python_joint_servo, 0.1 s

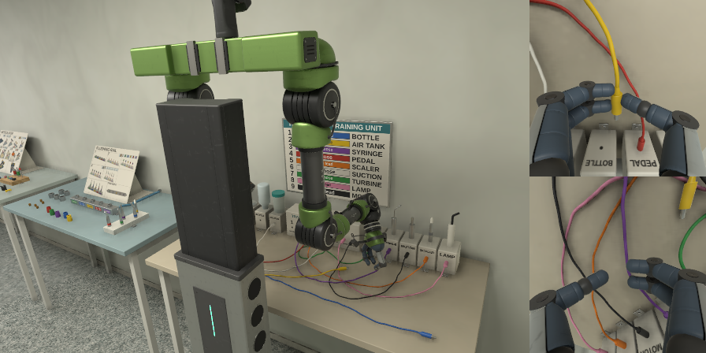R joints 5 -6 94 -33 -111 -59, 372 -303 60, 0 0 -100, 67 74 0, 21, tips 0 -20 129, 12 18 131, -12 19 130. L joints 11 -11 100 -40 -81 -100, 387 351 69, -1 1 -100, 6 100 1, 7, tips 0 12 128, 12 -12 131, -12 -13 131. Torso joints 828. Base. Camera -802 -676 866, 77 54 -33, 55 -83 -8
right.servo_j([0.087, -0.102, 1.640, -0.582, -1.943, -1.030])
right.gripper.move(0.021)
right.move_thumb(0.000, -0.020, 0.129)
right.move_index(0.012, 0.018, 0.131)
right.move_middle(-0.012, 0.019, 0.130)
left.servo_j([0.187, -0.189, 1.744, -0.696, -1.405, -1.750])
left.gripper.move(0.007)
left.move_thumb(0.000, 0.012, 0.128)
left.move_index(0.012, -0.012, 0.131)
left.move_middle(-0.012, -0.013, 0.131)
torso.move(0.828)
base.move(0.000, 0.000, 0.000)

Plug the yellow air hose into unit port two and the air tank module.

right.servo_j([0.088, -0.103, 1.641, -0.582, -1.943, -1.031])
left.servo_j([0.129, -0.206, 1.763, -0.699, -1.444, -1.707])
left.gripper.move(0.000)
left.move_thumb(0.000, 0.007, 0.126)
left.move_index(0.012, -0.007, 0.128)
left.move_middle(-0.012, -0.008, 0.128)
base.move(0.003, 0.014, 0.000)
